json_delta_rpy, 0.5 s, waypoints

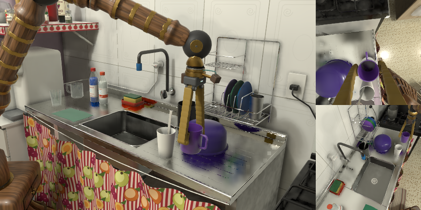R 883 -237 283, -1 -2 -100, -70 -72 2, 84. Camera 675 -1177 719, 8 94 -32, 100 -9 1

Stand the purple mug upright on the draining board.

{"arm": {"position": {"x": 40.4, "y": -7.7, "z": -70.1}, "rotation": {"roll": -0.5, "pitch": -0.5, "yaw": 0.0}, "grip": 0.53}}
